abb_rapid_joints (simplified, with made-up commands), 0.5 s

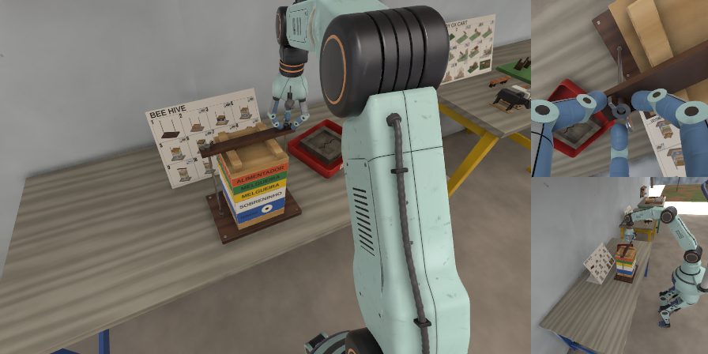R joints 23 28 71 4 73 -46, 524 -218 1084, 1 0 -100, 92 38 1, 30, tips 0 -22 146, 19 11 146, -22 13 146. Torso joints 272. Base. Camera 40 167 1521, 57 -37 -74, -54 -84 0
MoveAbsJ [23.0,28.2,71.3,3.5,72.8,-46.4], v10, fine, tool0;
g_MoveTo 30.2;
Set_thumb [0.0,-22.3,146.1];
Set_index [18.6,11.0,146.4];
Set_middle [-22.1,12.6,146.0];
Set_torso [272.3];
Set_base [0.0,0.0,0.0];

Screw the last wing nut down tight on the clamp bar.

g_MoveTo 17.2;
Set_thumb [0.0,-14.7,146.6];
Set_index [12.4,7.4,146.4];
Set_middle [-18.6,10.9,146.5];
Set_base [0.1,0.1,0.0];
